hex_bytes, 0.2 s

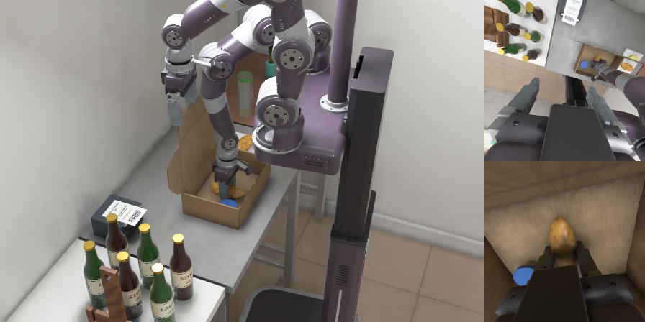R -52 1429 1585, 0 100 1, 40 -1 92, 47. L -153 946 1361, 0 100 1, 28 -1 96, 94. Base. Camera 1443, 0 63 77, 100 0 0

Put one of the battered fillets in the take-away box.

80180380580080080063F800800800800800800000800800800
